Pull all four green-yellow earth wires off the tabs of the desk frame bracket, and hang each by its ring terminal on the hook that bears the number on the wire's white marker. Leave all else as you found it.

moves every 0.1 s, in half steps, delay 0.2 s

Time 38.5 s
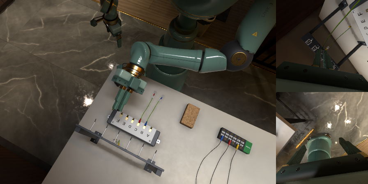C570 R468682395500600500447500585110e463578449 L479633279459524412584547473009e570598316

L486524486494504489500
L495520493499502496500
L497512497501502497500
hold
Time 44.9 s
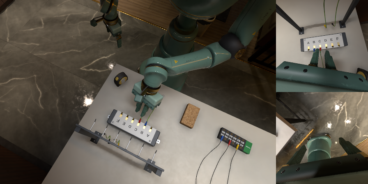C570 R468682395500600500447500585110e463578449 L504664286480588457422512561020e582615340

L504522494509480507500
L502516495504488505500
L501508497501494502500
L499504498501496502500
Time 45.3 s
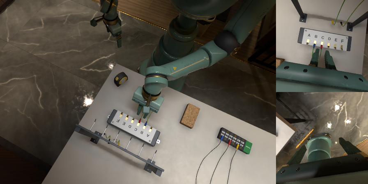C570 R468682395500600500447500585110e463578449 L506670285482590461411501545020e580615341

hold
L500500500
hold
hold
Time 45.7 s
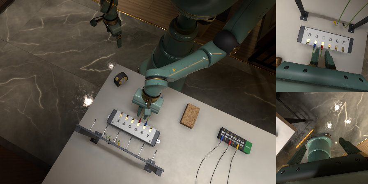C570 R468682395500600500447500585110e463578449 L506671285482590461410500543020e579615341

L500500500
L499510496
L497520491
L498522490501502497500
L499520492
L498514494
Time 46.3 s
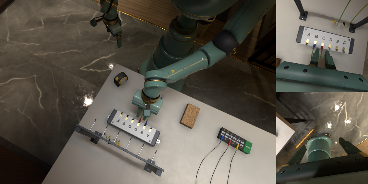C570 R468682395500600500447500585110e463578449 L505675283482591462410501543020e578614339

L499510496
hold
L500502500
L500500500500500500480
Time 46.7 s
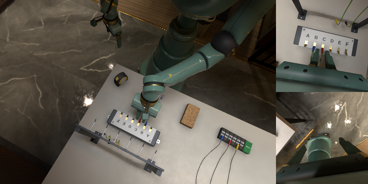C570 R468682395500600500447500585110e463578449 L505678282482591462410501543020e576613338

hold
hold
hold
hold
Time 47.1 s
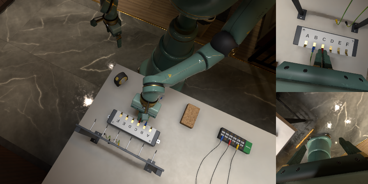C570 R468682395500600500447500585110e463578449 L505678282482591462410501543004e576613338

L502496506
L503490509
L507486512
L508482516
L509478518
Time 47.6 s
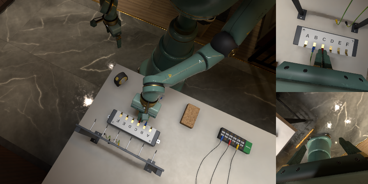C570 R468682395500600500447500585110e463578449 L505678282482591462410500543004e577614339

L510478520
hold
L501498502
hold
